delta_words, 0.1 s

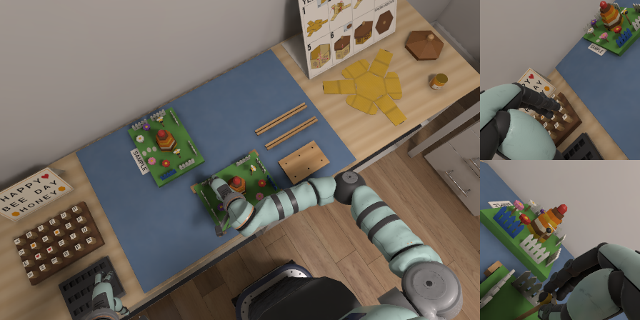R -73 1010 252, -16 95 26, -50 -31 81, 12, tips 13 26 105, 21 49 106, 5 53 105. L -291 846 -45, 0 100 0, 53 0 -85, 81, tips 13 10 103, 18 -89 104, 3 -89 105. Base. Camera 1098, 0 95 32, 100 0 0

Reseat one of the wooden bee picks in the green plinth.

R left 2 near 2 close 2t500502499i500499499m501501500 L right 0
